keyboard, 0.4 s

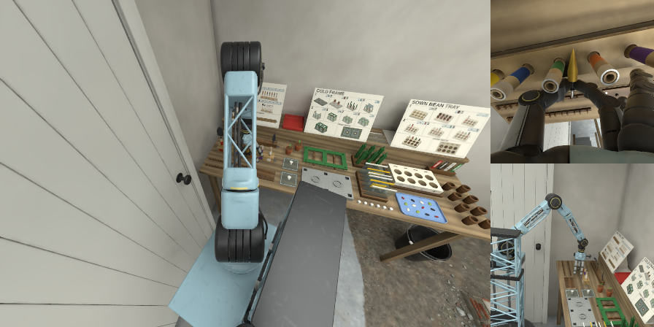R 4 808 809, -2 100 -3, 88 0 -48, 2, tips 0 -13 176, 30 108 170, 0 12 178, -30 105 172. Base. Head -63 49. Camera 873, 0 75 66, 100 0 0

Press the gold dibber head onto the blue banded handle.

> r9 x2 index 0 -3 1
